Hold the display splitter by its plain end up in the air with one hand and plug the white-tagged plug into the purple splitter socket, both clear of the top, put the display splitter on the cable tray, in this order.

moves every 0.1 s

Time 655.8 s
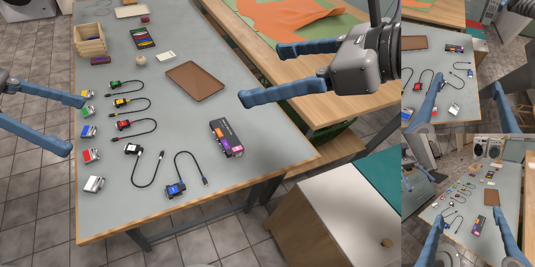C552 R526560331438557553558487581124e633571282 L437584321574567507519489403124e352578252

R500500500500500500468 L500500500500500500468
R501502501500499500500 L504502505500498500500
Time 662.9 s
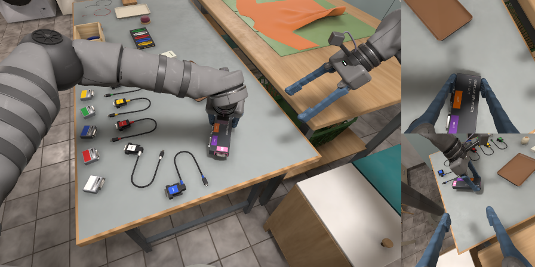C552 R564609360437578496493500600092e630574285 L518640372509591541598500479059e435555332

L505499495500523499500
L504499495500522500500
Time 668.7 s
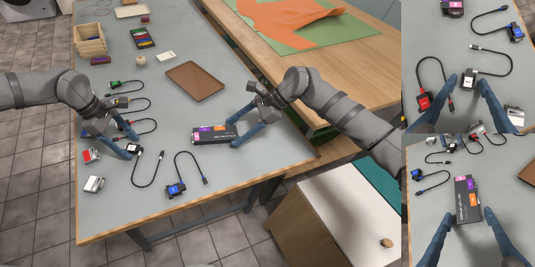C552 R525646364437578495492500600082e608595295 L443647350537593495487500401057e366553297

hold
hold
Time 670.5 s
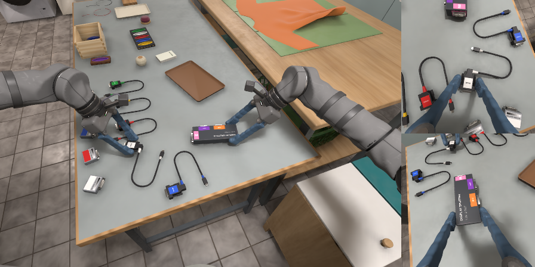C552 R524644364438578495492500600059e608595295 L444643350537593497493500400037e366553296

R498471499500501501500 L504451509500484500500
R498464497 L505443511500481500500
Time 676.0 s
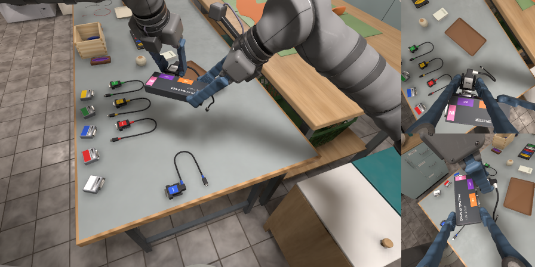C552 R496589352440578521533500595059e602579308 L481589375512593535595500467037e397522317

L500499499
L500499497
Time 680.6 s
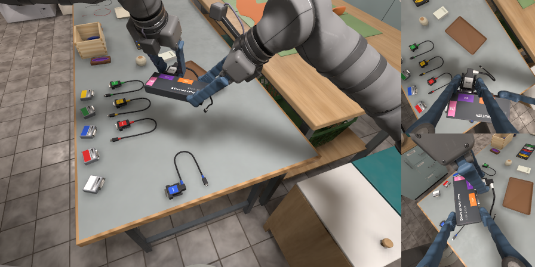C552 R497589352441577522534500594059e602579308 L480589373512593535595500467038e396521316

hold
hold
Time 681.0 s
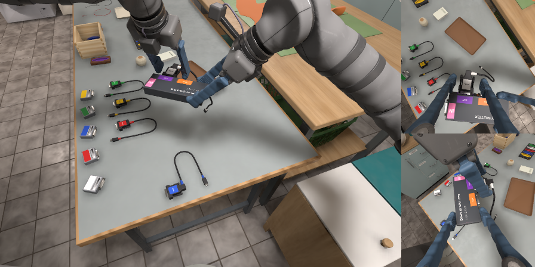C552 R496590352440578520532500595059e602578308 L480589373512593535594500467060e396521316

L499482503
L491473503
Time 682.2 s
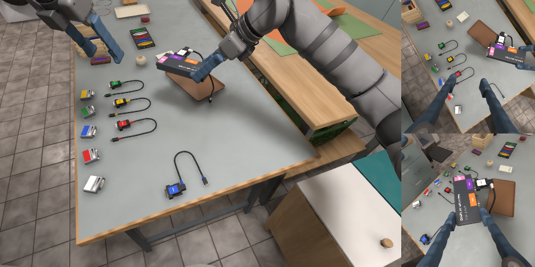C552 R499594382444578528546501589059e593576313 L440574367513593536594500467060e368523292

R506513561501509501500 L472499494
R506517560502509501500 L484499497
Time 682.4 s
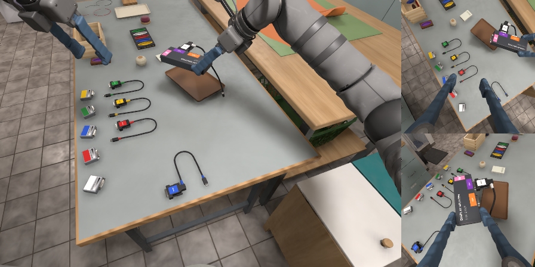C552 R500597393446578531551501586059e588575315 L434574366513593536594500467060e365525288

R506521558502509501500
R505527554502508500500
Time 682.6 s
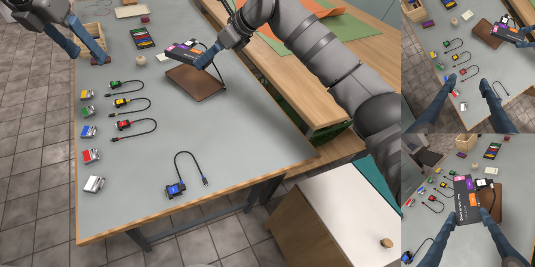C552 R501600403447578534555501584059e582575317 L432574366512593536594500467060e364525287

R504534548501508500500
R504538540501507500500
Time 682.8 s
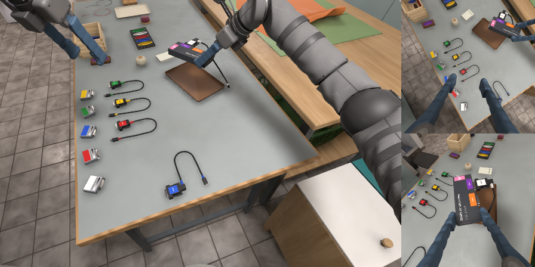C552 R501604410448578535558501582059e576574319 L432574366512593535594500467060e364525287

R503538532502505500500
R502531523502504500500
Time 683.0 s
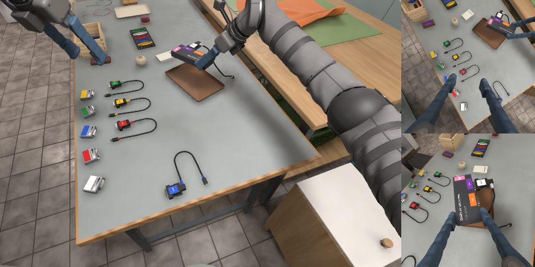C552 R502613418450578538561501579059e571575319 L432574366512593535594500467060e364525287

R501524516
R500513509
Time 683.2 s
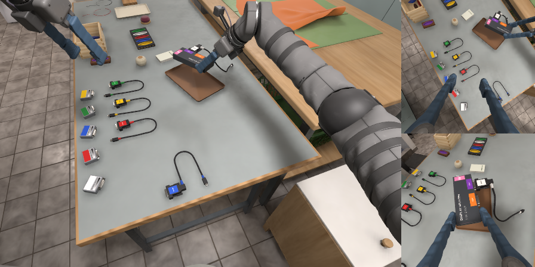C552 R503618422451578539563501578059e567575320 L432574366512593535594500467060e364525287

R500506504
hold
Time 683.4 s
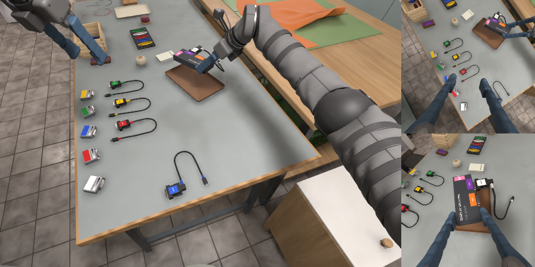C552 R503619423451578539563500578059e566575320 L432574366512593535594500467060e364525287

hold
R500499500
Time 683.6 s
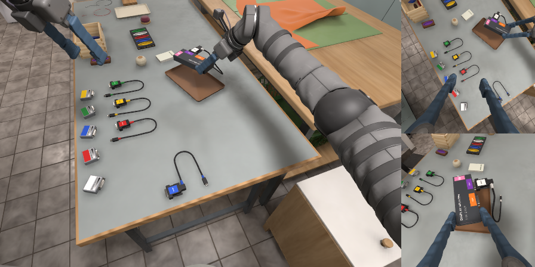C552 R503619423451578540563500578059e566575320 L432574366512593535594500467060e364525287

hold
hold
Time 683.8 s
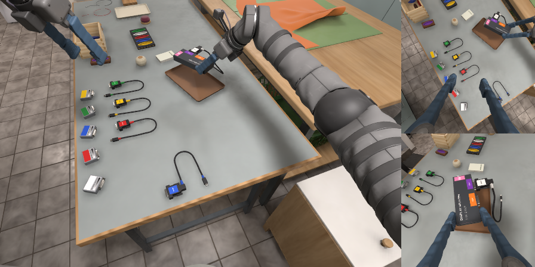C552 R503619423451578540563500578059e566575320 L432574366512593535594500467060e364525287

R500498501
hold
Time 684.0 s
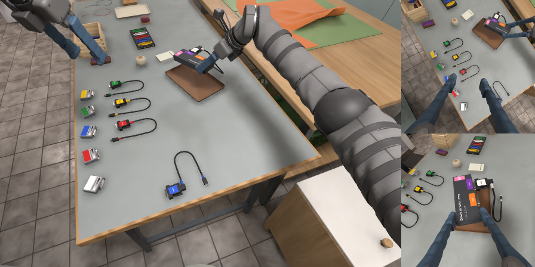C552 R503619423451578540563500578059e566575320 L432574366512593535594500467060e364525287

hold
hold
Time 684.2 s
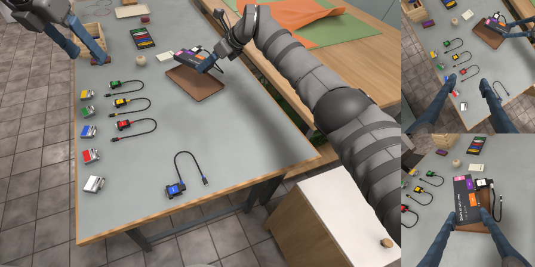C552 R503619423451578539563500578059e565575320 L432574366512593535594500467060e364525287

R500507500
R500516500501501501500
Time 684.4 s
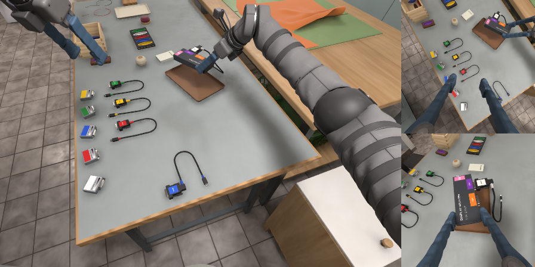C552 R503619423451578540563500578059e565575320 L432574366512593535594500467060e364525287

R500529499
R500535500502502501500
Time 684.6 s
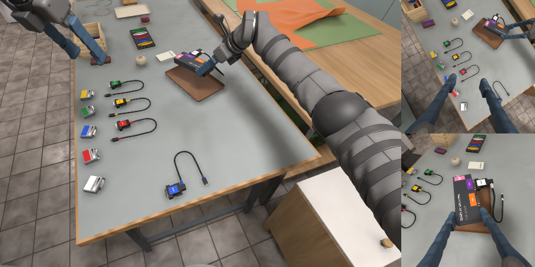C552 R503624423451577540563500577059e565577319 L432574366512593535594500467060e364525287

R500540499
R500540500e489520493
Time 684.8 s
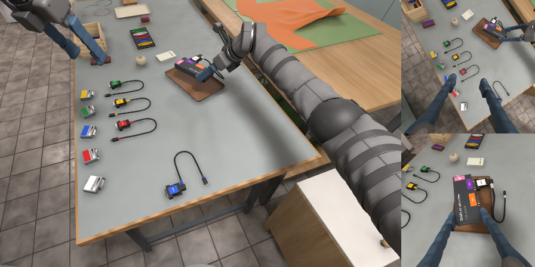C552 R503629423451577541564500577059e564581318 L432574366512593535594500467060e364525287

R500537500
R500531500501501500500
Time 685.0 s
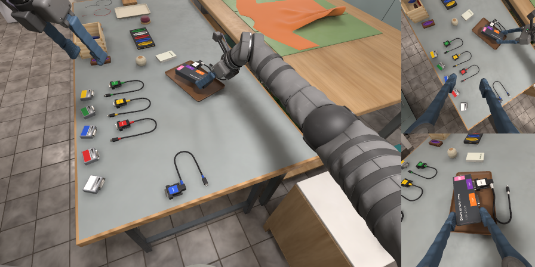C552 R503638423451577541564500577059e562584317 L432574366512593535594500467060e364525287

R500523500
R500516500
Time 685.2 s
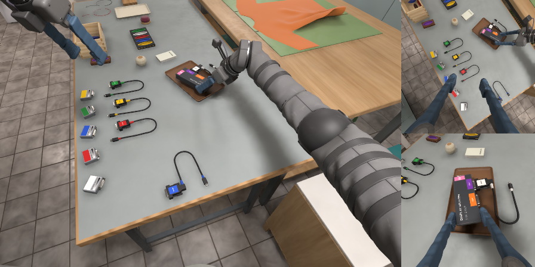C552 R503642423451577542565499576059e560585316 L432574366512593535594500467060e364525287

R500509500
hold
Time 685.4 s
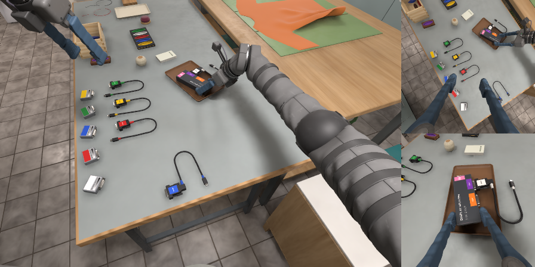C552 R503645423452577542565499576059e559586316 L432574366512593535594500467060e364525287

hold
hold
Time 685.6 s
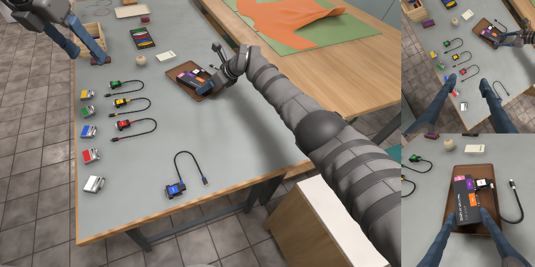C552 R503645423452577542565499576059e559586316 L432574366512593535594500467060e364525287

R500500500500500500510
hold
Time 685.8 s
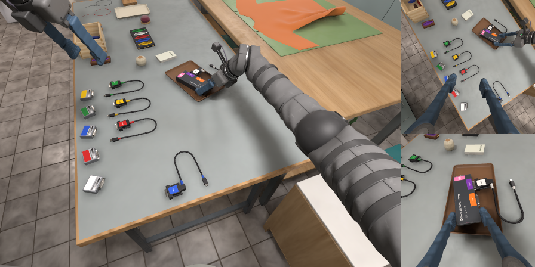C552 R503645423452577542565499576059e559586316 L432574366512593535594500467060e364525287

hold
hold
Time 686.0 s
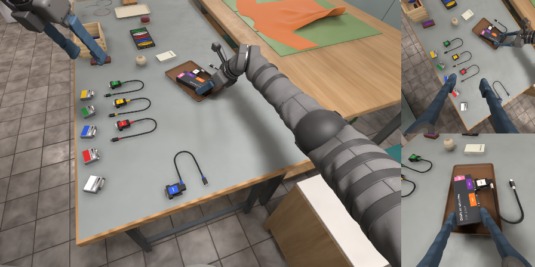C552 R503645423452577542565499576059e559586316 L432574366512593535594500467060e364525287

hold
hold
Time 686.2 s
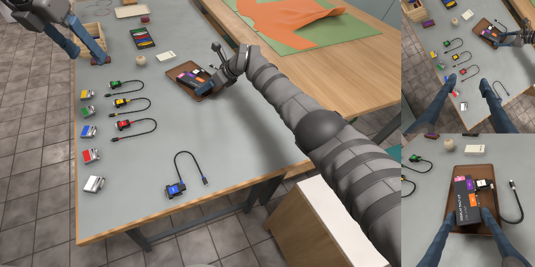C552 R502645423452577542565499576069e559586316 L432574366512593535594500467060e364525287

R501498500
R503490498
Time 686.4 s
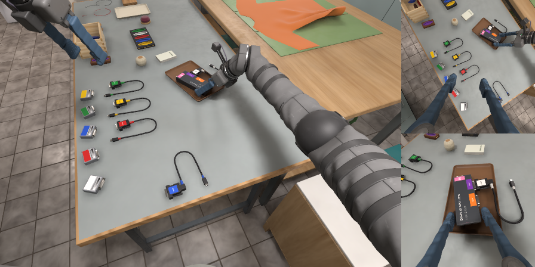C552 R503645423452577542565499576069e559586316 L432574366512593535594500467060e364525287

R506482495
R509473492
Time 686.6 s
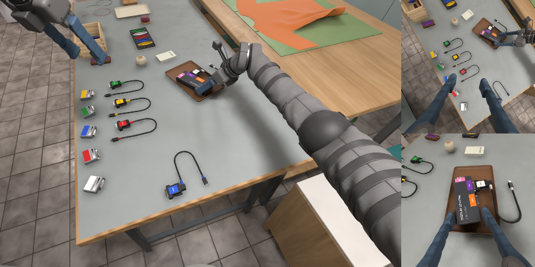C552 R503643423452577542565499576069e562586316 L432574366512593535594500467060e364525287

R511466491500500500531
R513458489
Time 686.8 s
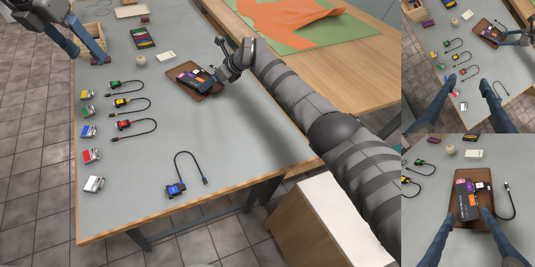C552 R505637421452577542565499576069e568587316 L432574366512593535594500467060e364525287

R513455488
R513457489
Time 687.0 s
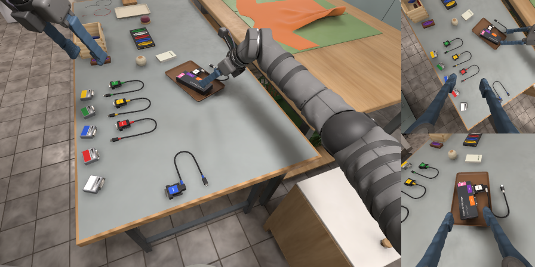C552 R508629419452577543565498576087e574585315 L432574366512593535594500467060e364525287

R511464490
R508472493
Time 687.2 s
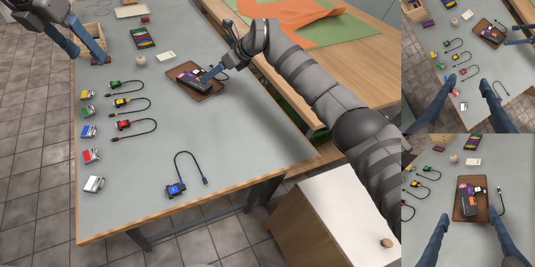C552 R510622417452577543565498576100e578583315 L432574366512593535594500467060e364525287

R506480495
hold
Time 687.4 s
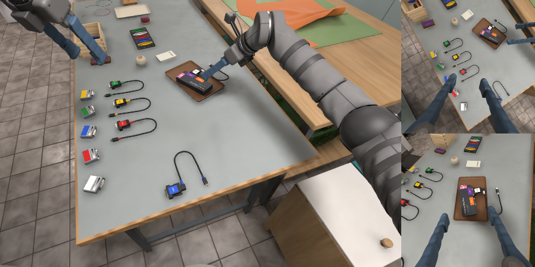C552 R511618416452577543565499576100e580582315 L432574366512593535594500467060e364525287

R501496499
hold
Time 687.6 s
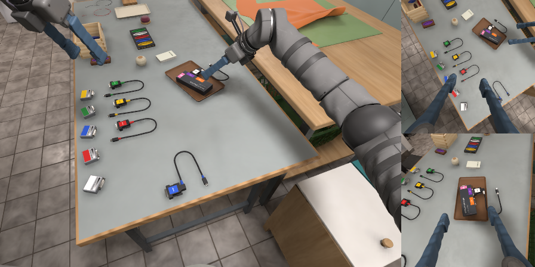C552 R511617416452577542565499576100e581581315 L432574366512593535594500467060e364525287

R500499500
hold
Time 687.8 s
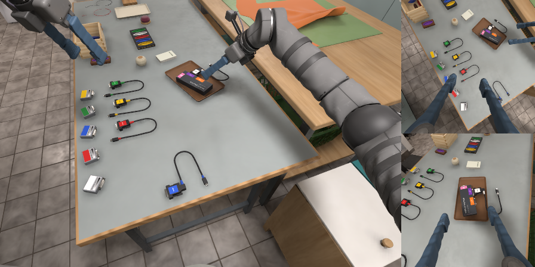C552 R511617415452577542565499576100e581581315 L432574366512593535594500467060e364525287

hold
hold
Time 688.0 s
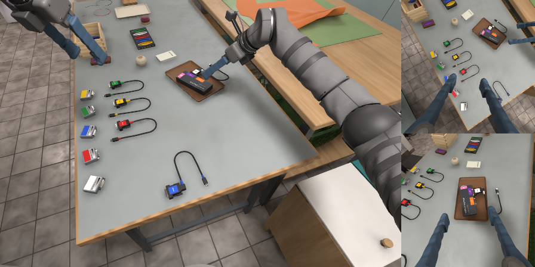C552 R511617415452577542565499576100e581581315 L432574366512593535594500467060e364525287

hold
hold
